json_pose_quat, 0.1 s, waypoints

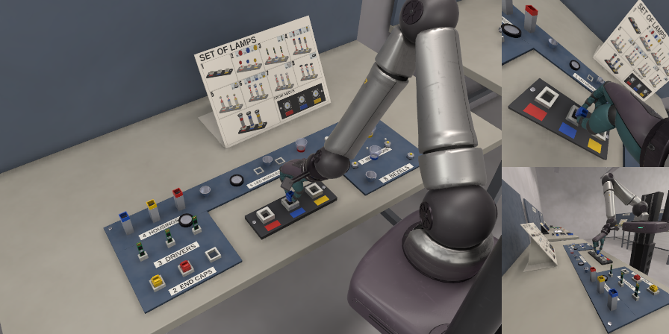R 471 -30 49, 2 0 -100, 99 -15 2, 7, tips 15 32 125, 15 63 126, 6 45 63, -10 43 56, -22 42 51. Camera -89 574 962, 55 -46 -70, -67 -75 -3
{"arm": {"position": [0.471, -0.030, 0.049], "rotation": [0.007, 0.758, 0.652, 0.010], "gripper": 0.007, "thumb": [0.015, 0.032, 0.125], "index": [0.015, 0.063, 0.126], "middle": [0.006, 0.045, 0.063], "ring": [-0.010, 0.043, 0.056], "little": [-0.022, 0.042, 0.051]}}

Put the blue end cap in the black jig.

{"arm": {"position": [0.471, -0.030, 0.043], "rotation": [0.007, 0.757, 0.654, 0.012], "gripper": 0.000, "thumb": [0.016, 0.042, 0.122], "index": [0.017, 0.054, 0.123], "middle": [0.006, 0.044, 0.063], "ring": [-0.010, 0.042, 0.056]}}
